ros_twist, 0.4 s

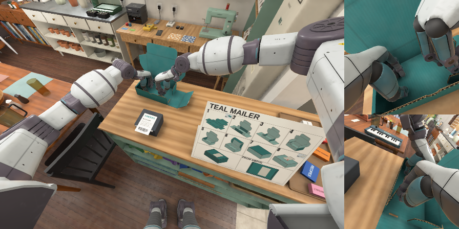R 668 60 64, -13 6 -99, 44 90 0, 0, tips 19 54 151, 29 64 154, 5 60 152. L 756 161 22, -5 -12 -99, -92 39 0, 31, tips 22 -31 152, 30 -80 153, 6 -85 152. Base. Head 0 56. Camera 108 -1 647, 56 0 -83, 0 -100 0

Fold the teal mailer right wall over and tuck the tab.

right_twist: {linear: {x: 0.024, y: -0.101, z: 0.022}, angular: {x: 0.02, y: 0.05, z: -0.05}}
right_gripper: {position: 0.000}
right_thumb: {thumb_x: 0.000, thumb_y: 0.000, thumb_z: 0.000}
right_index: {index_x: 0.000, index_y: 0.000, index_z: 0.000}
right_middle: {middle_x: 0.000, middle_y: 0.000, middle_z: 0.000}
left_twist: {linear: {x: 0.000, y: -0.001, z: 0.000}, angular: {x: 0.00, y: 0.00, z: 0.00}}
left_gripper: {position: 0.030}
left_thumb: {thumb_x: -0.003, thumb_y: 0.017, thumb_z: 0.005}
left_index: {index_x: 0.000, index_y: -0.012, index_z: 0.002}
left_middle: {middle_x: 0.002, middle_y: -0.005, middle_z: 0.002}
cmd_vel: {linear: {x: 0.000, y: 0.000}, angular: {z: 0.000}}
head: {pan: 0.00, tilt: 0.00}
